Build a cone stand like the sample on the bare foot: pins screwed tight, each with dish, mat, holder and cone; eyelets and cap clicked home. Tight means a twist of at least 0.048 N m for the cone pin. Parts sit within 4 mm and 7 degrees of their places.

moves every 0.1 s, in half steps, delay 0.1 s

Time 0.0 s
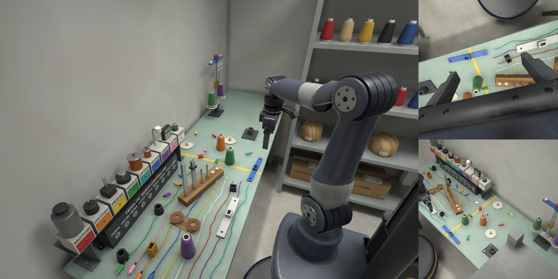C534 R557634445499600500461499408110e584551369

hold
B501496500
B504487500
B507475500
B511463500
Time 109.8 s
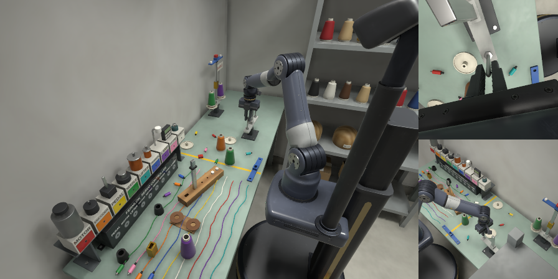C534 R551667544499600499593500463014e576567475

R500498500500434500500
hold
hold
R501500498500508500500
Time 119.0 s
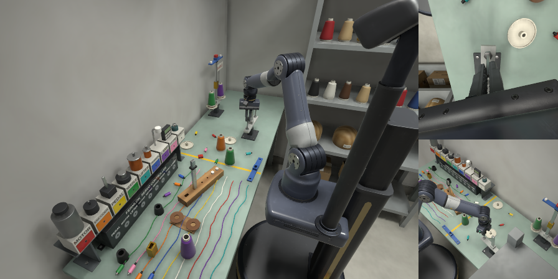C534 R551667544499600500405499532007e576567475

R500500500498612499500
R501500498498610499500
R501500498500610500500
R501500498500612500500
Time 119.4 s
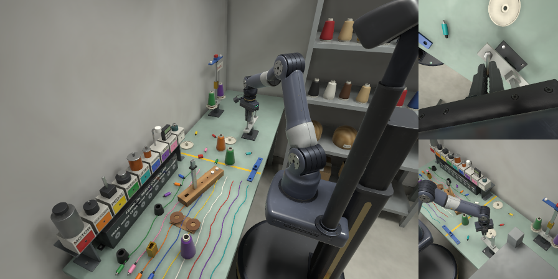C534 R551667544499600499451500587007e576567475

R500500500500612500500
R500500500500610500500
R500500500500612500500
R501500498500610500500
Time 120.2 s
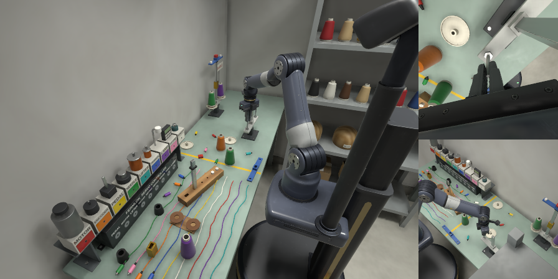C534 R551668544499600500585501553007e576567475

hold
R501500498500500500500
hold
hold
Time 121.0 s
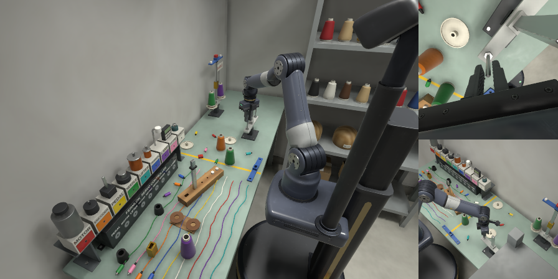C534 R551667544499600500586501551022e576567475

R501502498500492500500
R501512498500454500500
R501524498500414500500
R501530498499396502500
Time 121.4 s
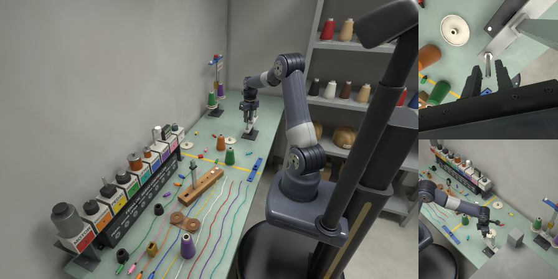C534 R551669544499600500578501563026e575567476

R500532500499392502500
R500532500500390500500
R501532498502390501500
R501530498502392501500
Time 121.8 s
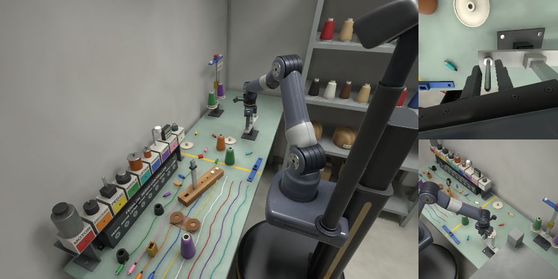C534 R551676544499600499508501600026e574570479

R501528498502390501500
R500518500500390500500
R500508500500390500500
R501500498499390502500
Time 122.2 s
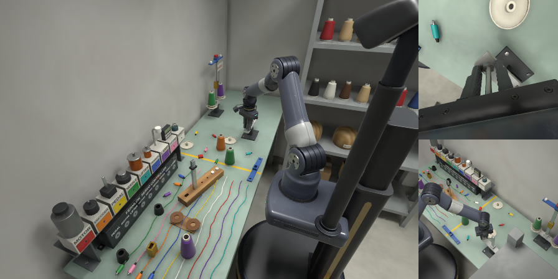C534 R551682544499600499433500574026e573572481

R501498498499396502500
R500498500502438501500
R500500500500478500500
R501500498500496500500
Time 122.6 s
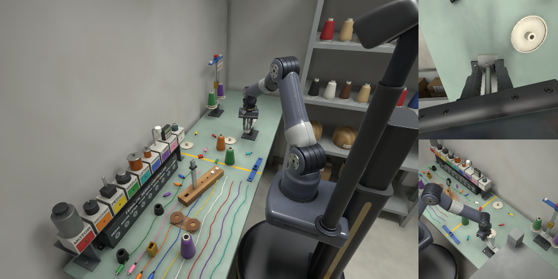C534 R551682544499600499401499516026e574572481

hold
R501498498
R501498498500500500488
hold
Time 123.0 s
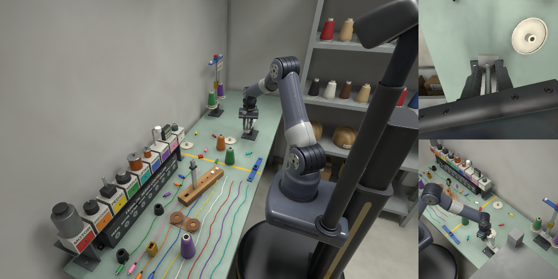C534 R551682544499600499401499514026e574572481

hold
hold
R500498500500506500500
R500498500500534500500
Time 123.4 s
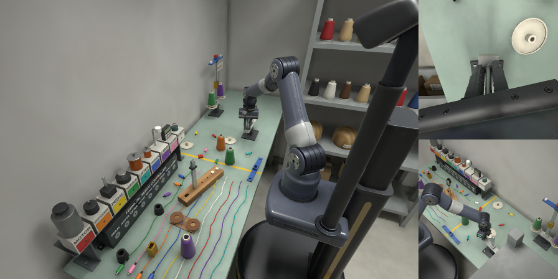C534 R551682544499600499401499514017e574572481

R500500500500562500500
R501500498500574500500
R501500498500580500500
R501498498498580499500
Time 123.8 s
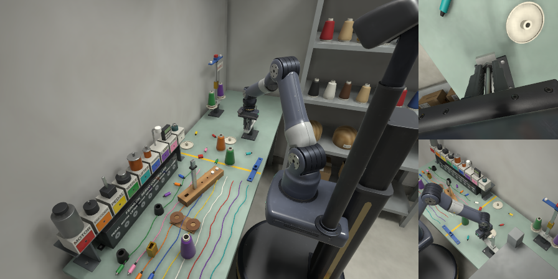C534 R551682544498600499413499550017e574572481

R501498498498578499500
R501500498501578498500
R501500498501578498500
R500498500500578500500
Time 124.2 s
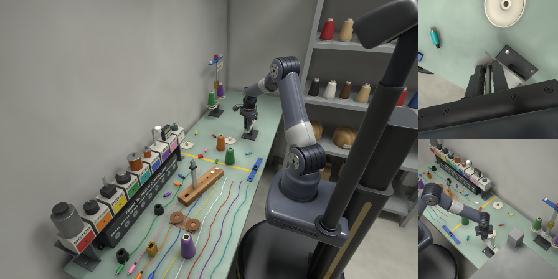C534 R551682544499600499463500593017e573572481

R500498500500580500500
R501498498500580500500
R501498498500578500500
R501498498500578500500
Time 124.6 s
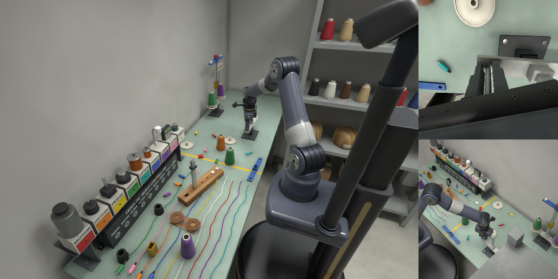C534 R551682544499600499515501599017e573572481

R501500498500572500500
R501500498500546500500
hold
R501498498498502499500
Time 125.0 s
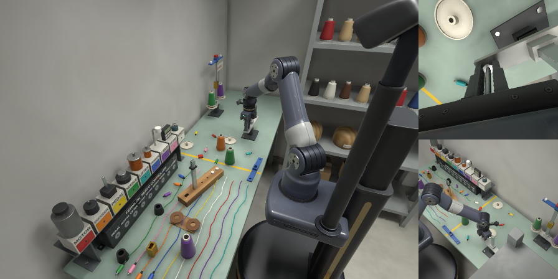C534 R551682544499600500559501580017e574572481

hold
R501498498500502500500
hold
hold
R501498498500500500509
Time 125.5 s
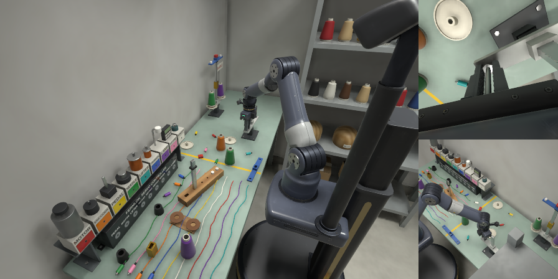C534 R551682544499600499560501580017e573572481

hold
hold
hold
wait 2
R500480500
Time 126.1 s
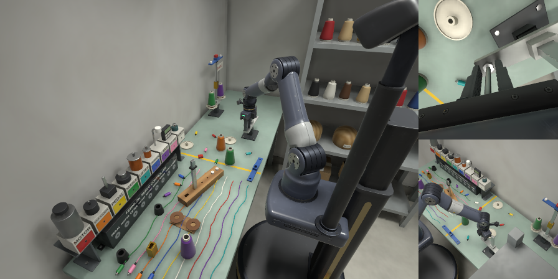C534 R551682544499600499560501580026e574572481

R500458500
R503438499
R503426499
R500422500
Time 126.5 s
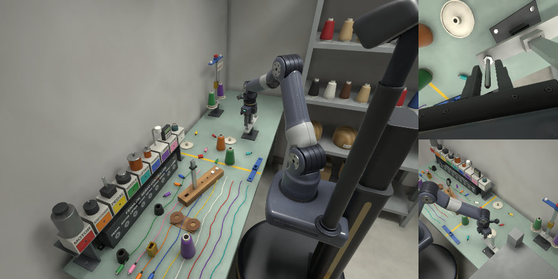C534 R551672544499600499560501580026e575569478

R494424498500496500500
R465442495500482500500
R434462492501464503500
R419492491503446503500
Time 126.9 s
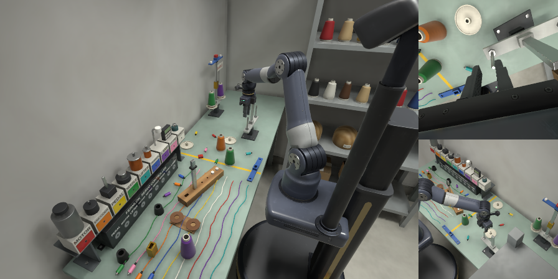C534 R544657543498600500548501588026e574565472

R419512491503432503500
R424522491505426504500
R429526493506424507508
R432526492507424505500
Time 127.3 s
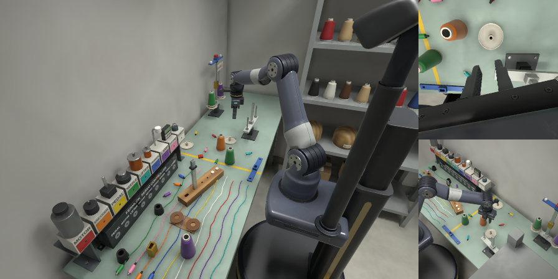C534 R527661541495600501496498600026e567568473

R431528494507424505500
R434528492507426503500
R434530492509424504500
R432530492509424504500
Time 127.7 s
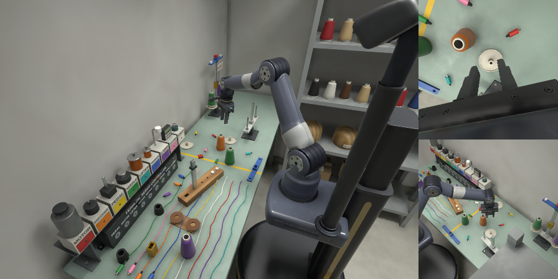C534 R514667540492600503449493586034e561571475

R431532494509422504500
R434530492510426502500
R434530492512424503500
R434532492514424503500
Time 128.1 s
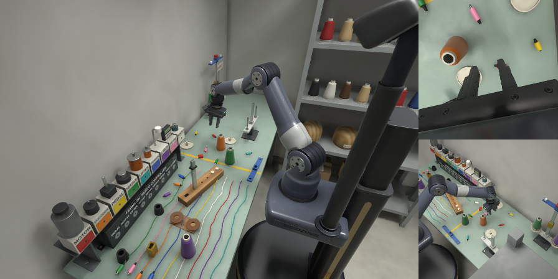C534 R497675538487599504408486536034e552578477

R436532493514426502500
R434532492514424502500
R436532493514426502500
R436532493515424500500
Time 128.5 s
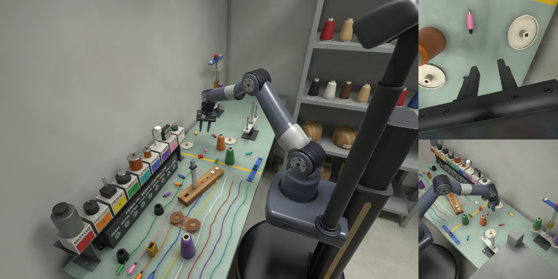C534 R484681537483598506402484486034e546583478

R436530493517426500500
R434532492517424500500
R437532491517428500500
R438532492517430500500
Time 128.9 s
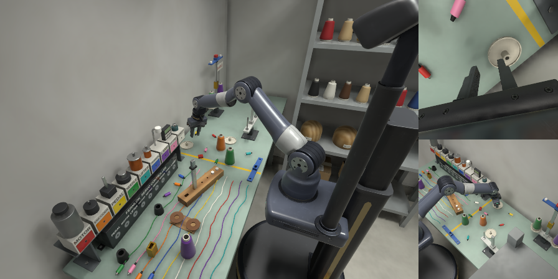C534 R470688536479597508425489434034e538592479

R448526494515438500500
R463518496513454499500
R476512496509470499500
R488504497504486500500
